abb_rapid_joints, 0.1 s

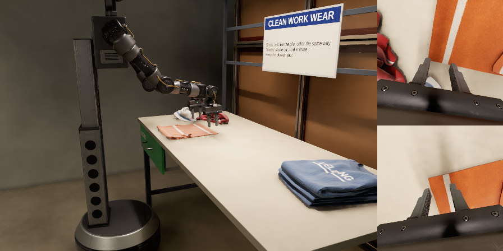R joints 37 -10 -11 47 9 -82 -94, 626 -124 883, 5 1 -100, -98 -17 -5, 40. L joints 29 -9 -17 62 29 -89 -90, 580 134 883, 4 1 -100, -98 -17 -5, 40. Torso joints 944. Base. Camera 129 -1889 1340, 19 95 -24, 98 -19 -1
T_ROB_R: MoveAbsJ [37.0,-9.6,-10.9,46.9,8.9,-82.1,-94.0], vmax, fine, tool0;
T_ROB_R: g_MoveTo 39.8;
T_ROB_L: MoveAbsJ [28.5,-8.7,-16.9,61.5,28.7,-88.8,-90.0], vmax, fine, tool0;
T_ROB_L: g_MoveTo 40.0;
Set_torso [943.5];
Set_base [0.0,0.0,0.0];

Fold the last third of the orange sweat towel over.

T_ROB_R: MoveAbsJ [42.5,-11.2,-8.3,31.0,9.8,-74.3,-95.4], vmax, fine, tool0;
T_ROB_L: MoveAbsJ [30.7,-10.4,-12.2,52.4,25.6,-83.7,-90.0], vmax, fine, tool0;
Set_base [-0.1,0.0,0.0];
